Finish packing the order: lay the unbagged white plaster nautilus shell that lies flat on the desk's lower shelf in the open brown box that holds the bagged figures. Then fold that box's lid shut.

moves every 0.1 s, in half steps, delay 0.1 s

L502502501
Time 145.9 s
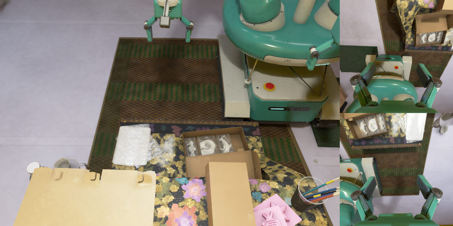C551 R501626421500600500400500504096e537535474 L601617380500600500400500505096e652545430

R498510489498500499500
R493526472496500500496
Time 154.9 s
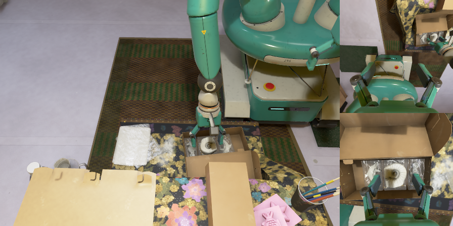C551 R532698378502596472401499489077e525577424 L601617380500600500400500505096e652545430

R501504509516500502500
R502504511518500502500
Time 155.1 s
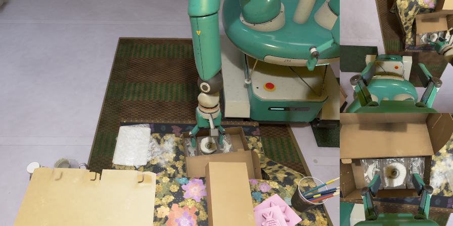C551 R532698379502598478401500490077e525577423 L601617380500600500400500505096e652545430

R501504515525500503500
R499504519531500503500
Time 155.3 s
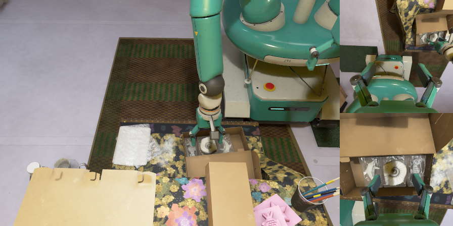C551 R531698381501599487401499490077e527578422 L601617380500600500400500505096e652545430

R504502523530502500500
R503502527525504501500
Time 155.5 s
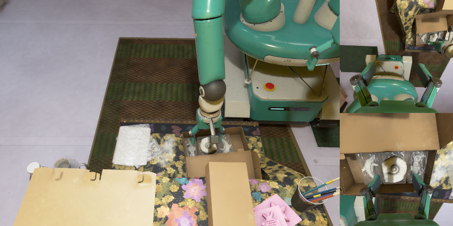C551 R532698383500600498400500490077e528579420 L601617380500600500400500505096e652545430

R501502532516508502500
R501502537506512500500
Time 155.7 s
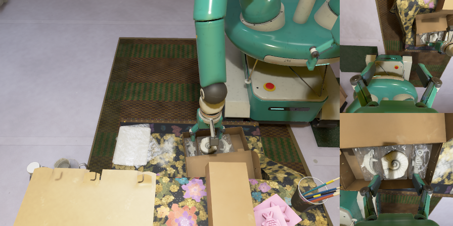C551 R532699386500600505400500493077e528579420 L601617380500600500400500505096e652545430

R501500539500512500500
R499502536500512500500
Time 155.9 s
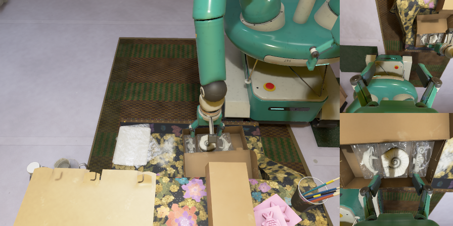C551 R532698390500600505400500497077e527578421 L601617380500600500400500505096e652545430

R499502525
hold
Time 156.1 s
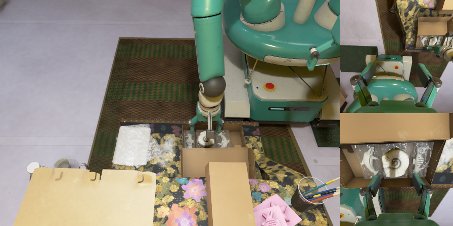C551 R532698393500600505400500500077e526577423 L601617380500600500400500505096e652545430

R501502503
hold
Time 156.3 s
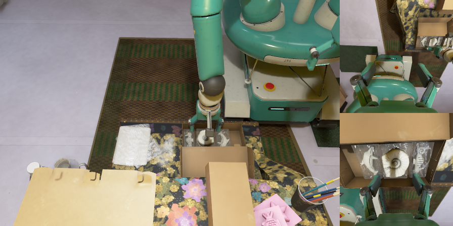C551 R532698393500600505400500500077e526577423 L601617380500600500400500505096e652545430

hold
hold
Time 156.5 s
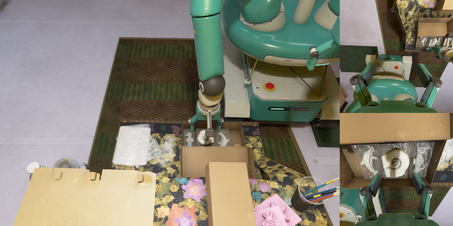C551 R532699393500600505400500500077e526577423 L601617380500600500400500505096e652545430

R501480498
R500456496498502499490
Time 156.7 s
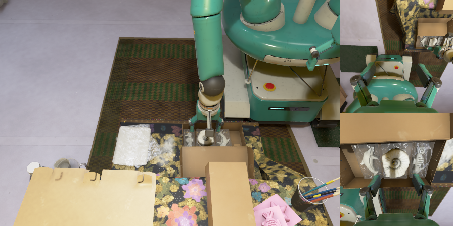C551 R532697393500600506400500500077e527576423 L601617380500600500400500505096e652545430

R485444488495506492500
R469450484492510482476
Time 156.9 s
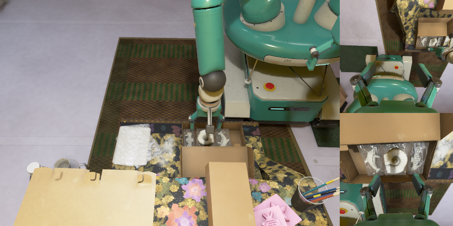C551 R531692393501600504400501502077e527573424 L601617380500600500400500505096e652545430

R457470484490512475500
R451492484487514472468
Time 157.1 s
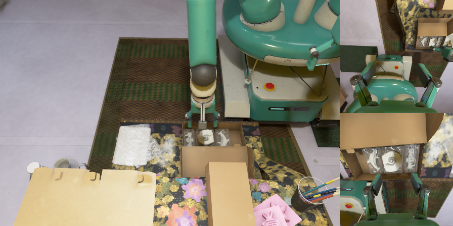C551 R526687390512599500401512507059e523570430 L601617380500600500400500505096e652545430

R447502481485516471500
R447502481485516471479
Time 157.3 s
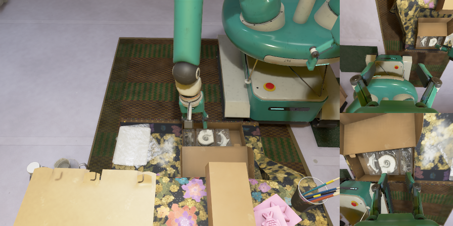C551 R520687388523597493403523512039e518573433 L601617380500600500400500505096e652545430

R449502481483516470500
R450502479483514470477
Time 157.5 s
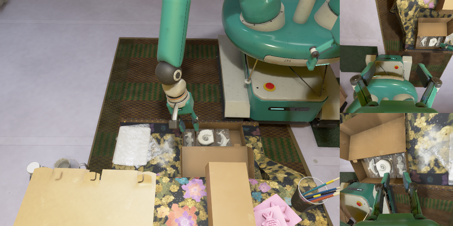C551 R514687386533594486408535516024e514577435 L601617380500600500400500505096e652545430

R450504479485514471500
R453508478486514469481
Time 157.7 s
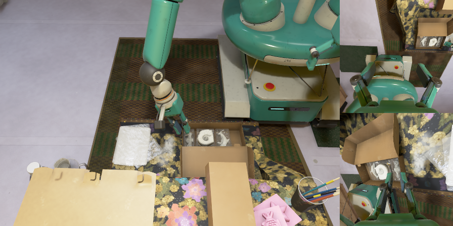C551 R508687384542588480413546519010e510583436 L601617380500600500400500505096e652545430

R461518473484514468500
R471530468481510470500
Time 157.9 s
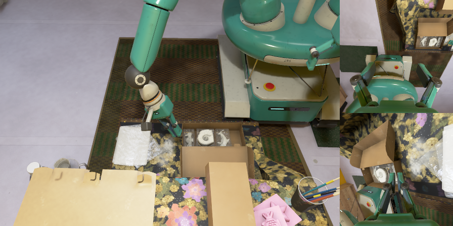C551 R504689381551581472420557520000e506591437 L601617380500600500400500505096e652545430

R483546464483506472500
R494556464486504475500
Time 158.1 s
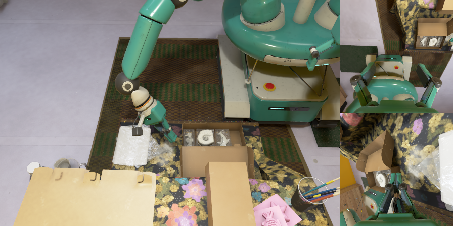C551 R502693377559573466428567518000e505604436 L601617380500600500400500505096e652545430

R503552469490502481500
R505540476492502488500
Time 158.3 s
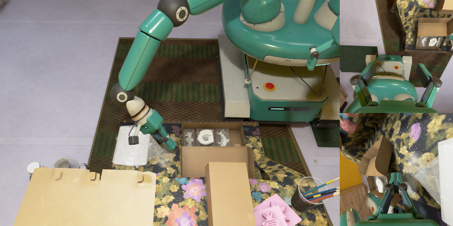C551 R502699374565567463433573515000e506617435 L601617380500600500400500505096e652545430

R503522486494502493500
hold
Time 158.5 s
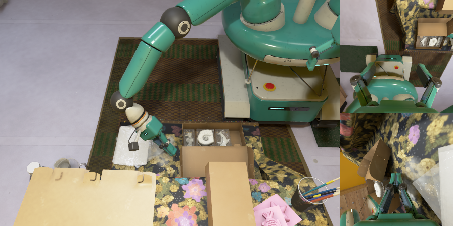C551 R503702372566564462436575514000e507624435 L601617380500600500400500505096e652545430

hold
hold
